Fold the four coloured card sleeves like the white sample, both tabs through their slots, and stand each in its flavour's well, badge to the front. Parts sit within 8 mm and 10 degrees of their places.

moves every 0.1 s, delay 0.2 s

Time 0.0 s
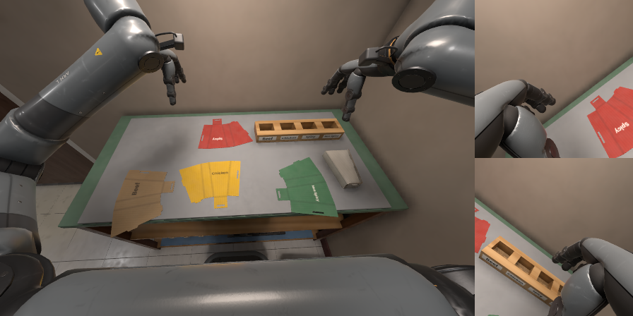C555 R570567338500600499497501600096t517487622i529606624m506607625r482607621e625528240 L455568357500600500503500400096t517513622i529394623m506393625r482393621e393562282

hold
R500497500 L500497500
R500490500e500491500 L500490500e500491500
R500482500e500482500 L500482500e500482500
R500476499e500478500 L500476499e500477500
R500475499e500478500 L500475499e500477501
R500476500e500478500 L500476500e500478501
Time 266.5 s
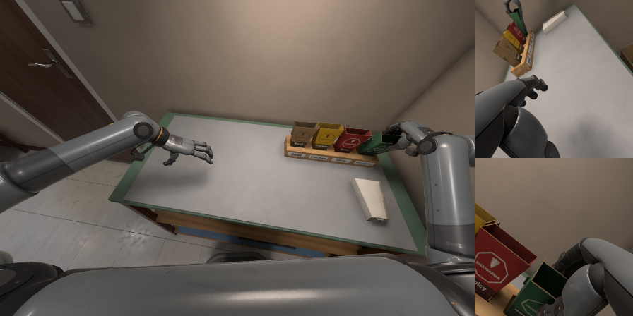C555 R642612343507594533512466593029t517520624i525566625m506566625r486566621e606604226 L456628329500600500401500488096t517537606i532370607m506369607r480369604e380566259

R503507522485500502500
R504507522485500502500
R503507519487500502500 L500500500
R502506512491500501500
R501505506496500500500
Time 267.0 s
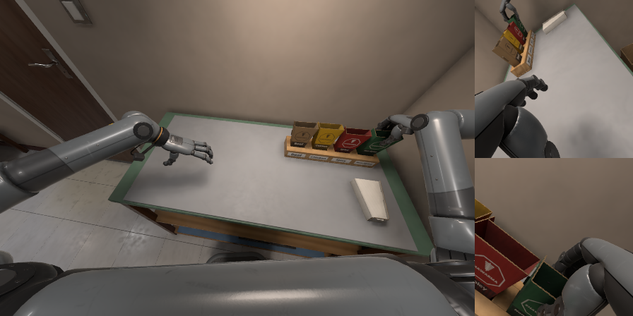C555 R644616352502600509513491599029t517520624i525566625m506566625r486566621e613596241 L456628329500600500401500487096t517537606i532370607m506369607r480369604e380566259

hold
R500500500500500500500
hold
Rt499512498m500496498
Rt499509499i500496499m500497499
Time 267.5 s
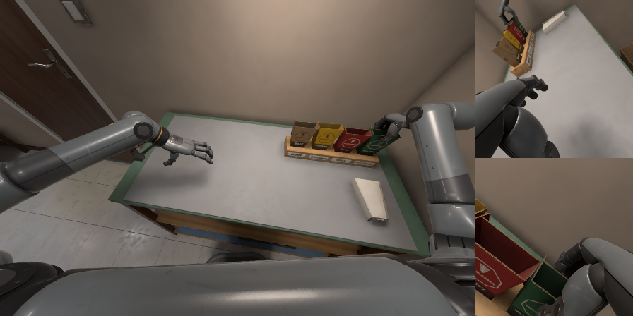C555 R644618354502600503513497599029t517520624i525566625m506566625r486566621e614593248 L456628329500600500401500488096t517537606i532370607m506369607r480369604e380566259

Rt500503500i500499500m500499500r500499500
Rt501500500i500501500m500501500r500501500
Rt501499500i500502500m500501500
Rt500499500i500502500m500502500r500502500
Rt500498500i500502500m500503500r500503500
Rt500495500i501507500m500507500r499507500
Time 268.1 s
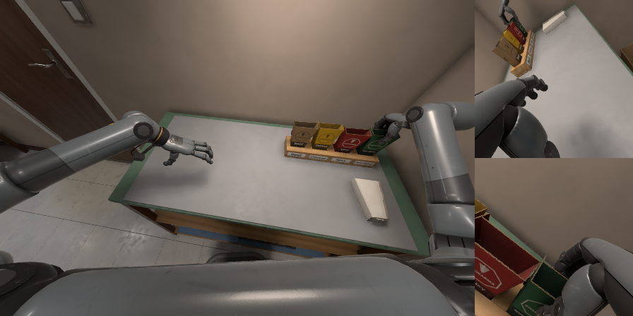C555 R644618354502600503513497599032t517518624i525567625m506567625r486567621e614593248 L456628329500600500401500488096t517537606i532370607m506369607r480369604e380566259

Rt500491500i501513500m500513500r499513500
Rt500488500i501516500m500514500r499515500
Rt500493500m500511500r499511500
Rt500498500
hold
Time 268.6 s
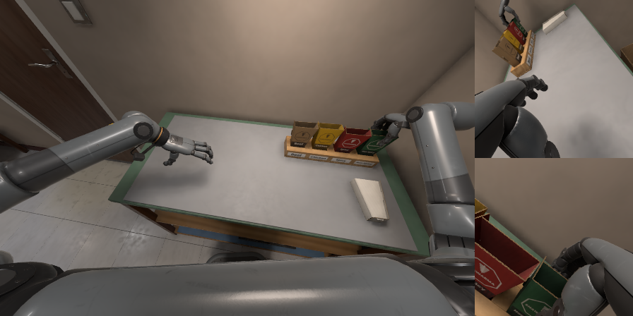C555 R644618354502600503513497599055t517509624i527581625m506581625r484581621e614593248 L456628329500600500401500488096t517537606i532370607m506369607r480369604e380566259

hold
R499499500
R499497500
R500491500
R500482500
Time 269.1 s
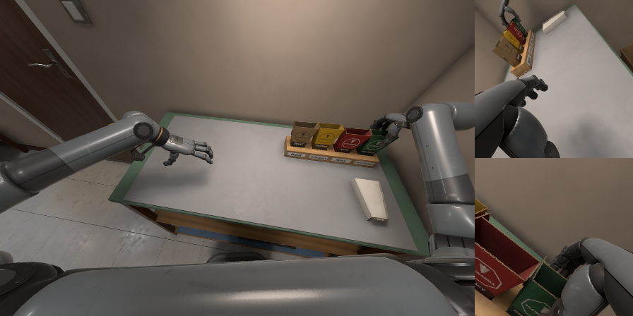C555 R644618354502600503513497599062t517507624i527586625m506586625r484586621e614593247 L456628329500600500401500488096t517537606i532370607m506369607r480369604e380566259

R499472498
R497465493
R491471475
R483484457
R478495445e492519454
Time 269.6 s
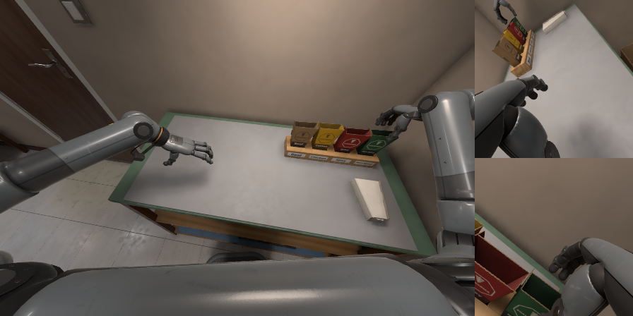C555 R644606353502600503513497599062t517507624i527586625m506586625r484586621e616590248 L456628329500600500401500487096t517537606i532370607m506369607r480369604e380566259

R476502441
R477508442499502501500
R478512445498503501500
R481514453498503501500
R485515462497504501500
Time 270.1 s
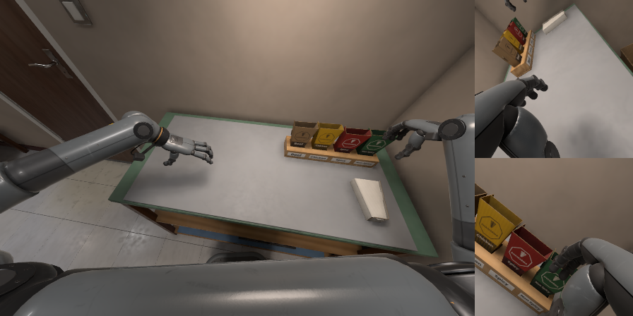C555 R632604326502600504514496599062t517507624i527586625m506586625r484586621e611599224 L456628329500600500401500488096t517537606i532370607m506369607r480369604e380566259

R489514473497504502500
R492511481
R496506490499501501500
hold
hold
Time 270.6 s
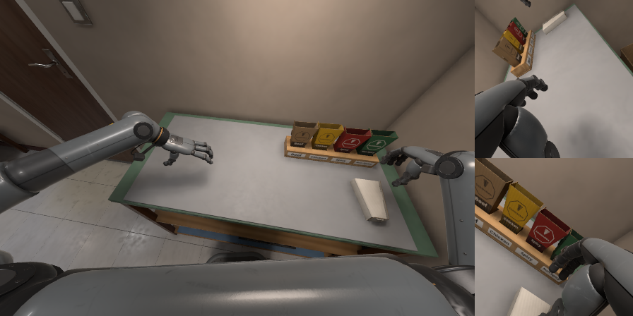C555 R625610307500600501520499598062t517507624i527586625m506586625r484586621e601603207 L456628329500600500401500488096t517537606i532370607m506369607r480369604e380566259

hold
hold
hold
hold
hold
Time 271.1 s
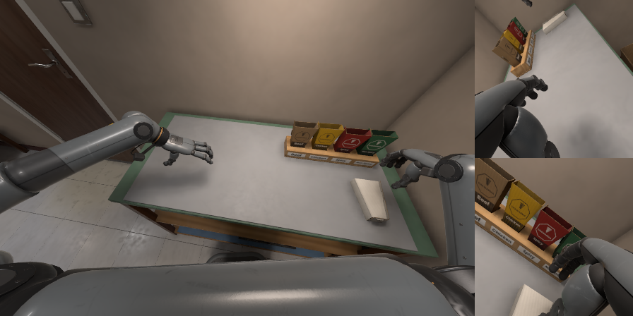C555 R624611306500600500520500598062t517507624i527586625m506586625r484586621e600603206 L456628329500600500401500488096t517537606i532370607m506369607r480369604e380566259

hold
hold
hold
hold
hold
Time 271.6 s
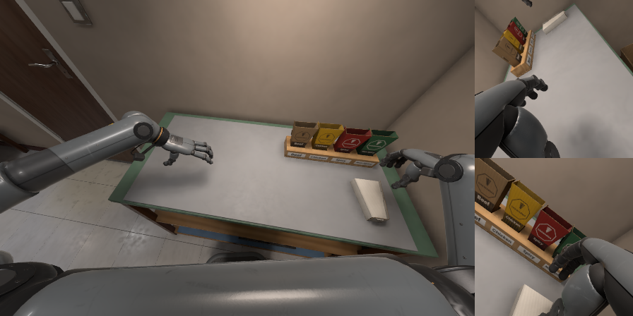C555 R624611306500600500520500598062t517507624i527586625m506586625r484586621e600603206 L456628329500600500401500487096t517537606i532370607m506369607r480369604e380566259

done
